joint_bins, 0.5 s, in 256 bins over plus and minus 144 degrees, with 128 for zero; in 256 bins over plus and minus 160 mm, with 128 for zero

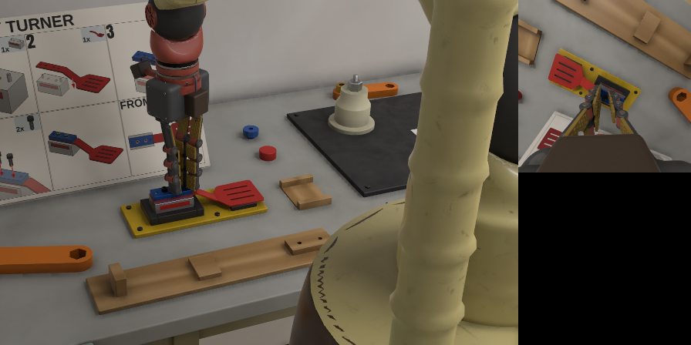R joints 14 42 32 73 0 33 159, 653 -151 889, -1 0 -100, -14 99 0, 16. Torso joints 376. Camera -262 595 1594, 61 -61 -51, -70 -72 3

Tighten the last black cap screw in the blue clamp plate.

128 128 128 128 128 128 128 30 128
